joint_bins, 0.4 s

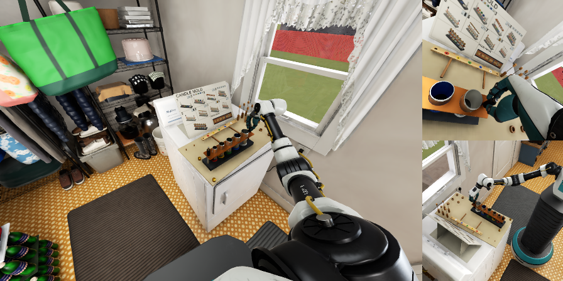R joints 36 41 70 42 -72 -8, 549 -521 1050, 4 1 -100, 100 -9 4, 8, tips 14 36 124, 24 59 125, 6 59 125, -10 43 56, -22 42 51. Torso joints 443. Base. Head -26 43. Camera 49 -11 1555, 66 -33 -67, -44 -90 1

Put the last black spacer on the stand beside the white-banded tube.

128 128 127 128 129 127 0 128 128 128 128 128 128 128 128 128 128 128 128 128 128 128 128 128 128 128 128 128
